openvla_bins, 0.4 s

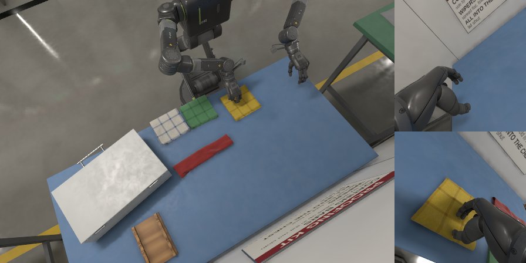R 217 -206 1315, 3 33 94, 48 82 -30, 34, tips 15 22 125, 24 71 126, 6 72 125, -10 40 66, -21 39 60. L 527 -288 1194, 21 61 77, -44 -64 63, 60, tips 15 -10 124, 24 -84 125, 6 -84 125, -10 -40 66, -22 -39 59. Base. Camera 2019, -6 -38 -92

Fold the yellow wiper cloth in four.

101 113 136 128 128 128 92 128 128 128 128 128 128 128 128 129 128 128 128 128 128 128 128 128 128 128 128 128 160 128 128 128 128 128 128 128 128 128 128 128 128 128 128 128 128 128 128
